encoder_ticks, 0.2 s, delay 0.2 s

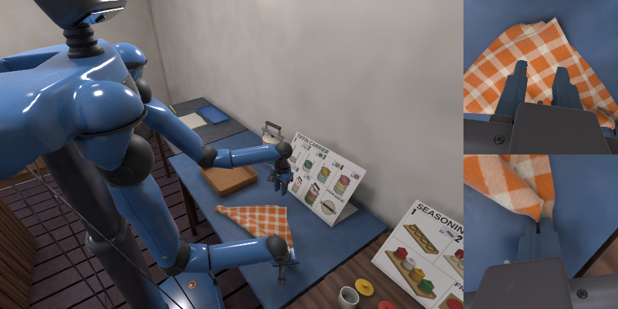R joints 7 -1 89 14 -67 -81, 507 -215 856, 38 19 -91, 89 -35 30, 3. L joints -16 31 67 0 -98 38, 599 63 967, 0 0 -100, 37 -93 0, 30. Torso joints 807. Base. Camera 197 -673 1749, 20 80 -57, 96 -28 -6
2126,2033,3062,2212,1284,1121,3,1861,2405,2812,2046,929,2483,30,807,0,0,2048

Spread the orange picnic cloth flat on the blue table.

2126,2028,3109,2208,1243,1132,6,1861,2408,2849,2046,890,2482,30,787,0,0,2048
